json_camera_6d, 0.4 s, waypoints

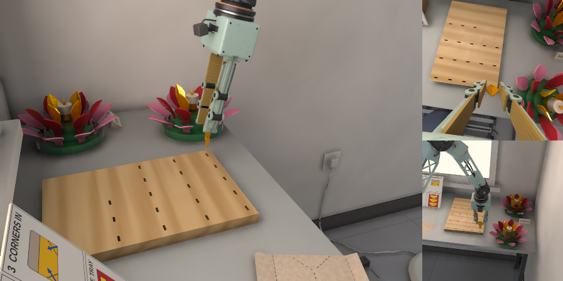R -7 -52 935, -23 90 37, -36 -43 83, 39. Base. Camera 506, 0 -89 -46
{"arm": {"position": [-0.007, -0.052, 0.935], "rotation": [-0.905, -0.062, -0.422, -0.357, -0.429, 0.829], "gripper": 0.039}, "base": [0.000, 0.000, 0.000]}

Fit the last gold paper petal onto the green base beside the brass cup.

{"arm": {"position": [-0.012, -0.138, 0.932], "rotation": [-0.868, -0.008, -0.496, -0.447, -0.418, 0.791], "gripper": 0.038}, "base": [0.000, 0.000, 0.000]}
